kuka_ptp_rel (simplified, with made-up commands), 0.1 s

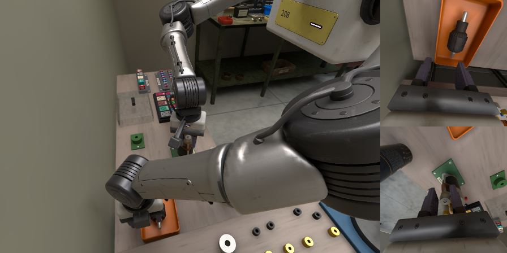R joints 70 2 -101 86 70 -78 21, 433 95 164, 0 0 -100, 91 -40 0, 28. L joints 78 31 -120 68 -86 53 -54, 589 264 101, 0 0 -100, -100 4 0, 50. Torso joints 526. Base. Camera 542 468 591, -21 -69 -69, -96 27 3

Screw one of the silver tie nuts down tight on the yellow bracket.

R: PTP_REL {A1 0.82, A2 -0.16, A3 -1.19, A4 0.36, A5 0.88, A6 0.92, A7 -10.18}
L: PTP_REL {A1 -0.09, A2 -0.07, A3 0.02, A4 -0.15, A5 0.02, A6 -0.04, A7 -0.07}
